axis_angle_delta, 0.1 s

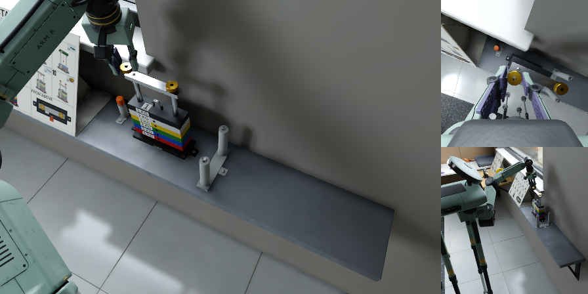R 757 200 287, 20 5 -98, 26 -97 0, 29. Base. Camera 262 -176 806, 54 15 -83, 30 -95 2

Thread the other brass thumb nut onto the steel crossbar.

position: 1.1 -0.5 -0.6; rotation: -0.02 -0.18 -0.98 3.2; gripper: 1.7
base: 0.0 0.0 0.0
